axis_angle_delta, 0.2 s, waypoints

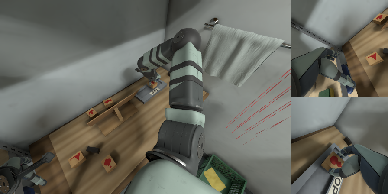R 368 -616 927, 17 -4 -98, -21 -98 1, 38, tips 13 12 105, 19 63 105, 5 63 105, -9 36 47. L 411 60 1057, -1 0 -100, -100 -1 1, 81, tips 13 10 103, 18 -89 104, 3 -89 105, -11 -90 102. Base. Head -59 49. Camera 94 -69 1467, 34 -56 -75, -85 -52 0

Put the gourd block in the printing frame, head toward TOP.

right position: 0.0 0.1 -0.5; rotation: 0.13 0.21 0.97 0.1; gripper: 2.4; thumb: 0.1 2.6 -0.6; index: 0.0 -1.3 -0.3; middle: 0.0 -1.4 -0.4; ring: 0.0 0.0 0.0
left position: 0.0 0.0 0.0
base: 0.0 0.0 0.0
head: 0.2 0.0
